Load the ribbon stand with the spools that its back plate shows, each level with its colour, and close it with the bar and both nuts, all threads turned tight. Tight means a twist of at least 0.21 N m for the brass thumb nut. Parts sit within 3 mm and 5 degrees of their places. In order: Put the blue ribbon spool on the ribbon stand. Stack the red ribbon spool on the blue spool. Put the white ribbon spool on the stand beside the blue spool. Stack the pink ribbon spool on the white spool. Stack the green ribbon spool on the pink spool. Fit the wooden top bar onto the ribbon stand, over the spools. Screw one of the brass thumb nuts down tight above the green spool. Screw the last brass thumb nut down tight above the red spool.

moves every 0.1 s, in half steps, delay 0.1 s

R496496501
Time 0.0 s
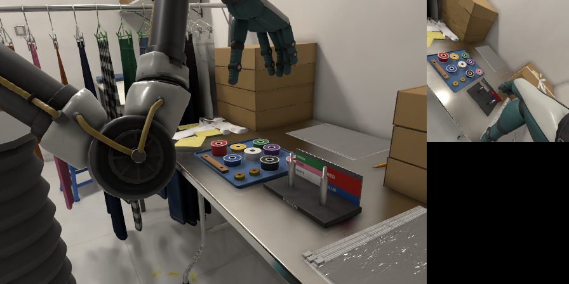C520 R521519388500600500572500570096t515488623i521606624m504606625r487607622l472604602e475536336

hold
Ri501500500r500489501l500498501
Ri502500500m501500500r500458494l502476507
Ri502500500m502500500r502437467l506446496
Rm502500500r503451448l507440468
Rl505463455
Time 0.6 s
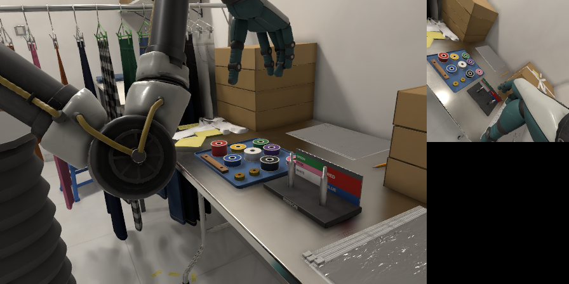C520 R521519388500600500572500570096t515488623i523605624m506606625r489542590l477549596e475536336

Rl501490466
Rl500500486
Rr500500495l500501494
B503500502
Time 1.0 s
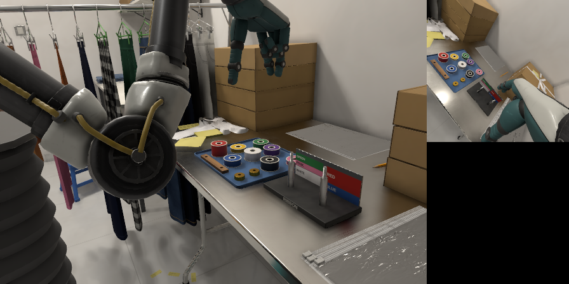C520 R521519388500600500572500570096t515488623i523606624m506606625r490540570l478538563e475536336

B510498506
B519497511
B529496517
B537495522
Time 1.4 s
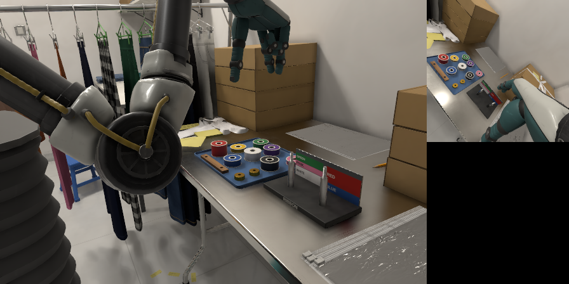C520 R524519393500600500570500572096t515488623i523606624m506606625r490540566l479539560e482536344

B542494525
B545493527
B544493526
B542494525
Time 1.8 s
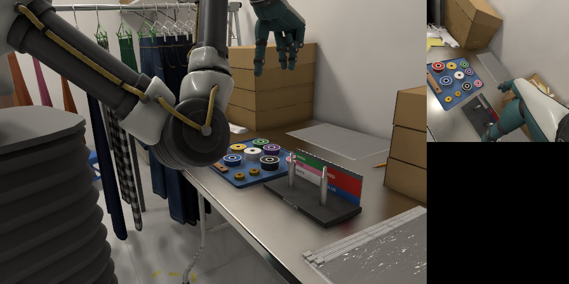C520 R538520419500600500564500577096t515488623i523606624m506606625r490540566l479539560e498536363

B538495523
B532496520
B524497515
B515498509
